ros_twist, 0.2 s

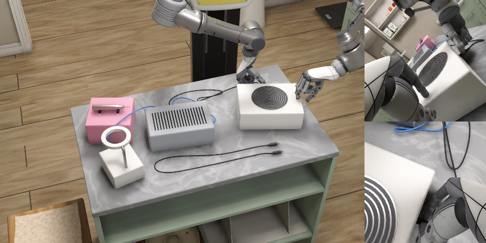R 525 87 38, 32 56 -76, -13 -77 -63, 0, tips 18 39 122, 20 62 124, 7 49 67, -11 46 60. L 648 228 94, 19 -35 -92, 3 93 -35, 11, tips 15 -31 134, 17 -70 135, 7 -47 80, -11 -43 71. Base. Camera 2025 -300 1338, -72 4 -69, 8 100 -3

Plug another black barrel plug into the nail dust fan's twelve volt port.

right_twist: {linear: {x: -0.003, y: -0.002, z: 0.004}, angular: {x: 0.00, y: 0.00, z: 0.00}}
right_gripper: {position: 0.003}
right_thumb: {thumb_x: -0.003, thumb_y: -0.013, thumb_z: 0.000}
right_index: {index_x: -0.004, index_y: 0.016, index_z: 0.001}
right_middle: {middle_x: 0.000, middle_y: 0.000, middle_z: 0.000}
right_ring: {ring_x: 0.000, ring_y: 0.000, ring_z: 0.000}
left_twist: {linear: {x: 0.000, y: 0.000, z: 0.000}, angular: {x: 0.00, y: 0.00, z: 0.00}}
left_gripper: {position: 0.011}
left_thumb: {thumb_x: 0.000, thumb_y: 0.000, thumb_z: 0.000}
left_index: {index_x: 0.000, index_y: 0.000, index_z: 0.000}
left_middle: {middle_x: 0.000, middle_y: 0.000, middle_z: 0.000}
left_ring: {ring_x: 0.000, ring_y: 0.000, ring_z: 0.000}
cmd_vel: {linear: {x: 0.000, y: 0.000}, angular: {z: 0.00}}
